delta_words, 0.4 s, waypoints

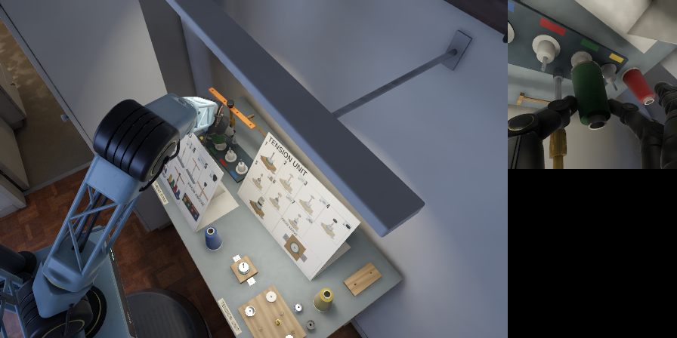R -161 1017 873, -1 87 50, -89 -24 39, 36, tips 0 -31 175, 30 95 176, 0 29 177, -30 95 176. Base. Camera 1982, -2 83 55, 100 2 0

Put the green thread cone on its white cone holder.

R down 21 away 6 tipnear 4 cw 5 tipright 1 close 14t500521493i500500500m500471489r500501500 B500500500
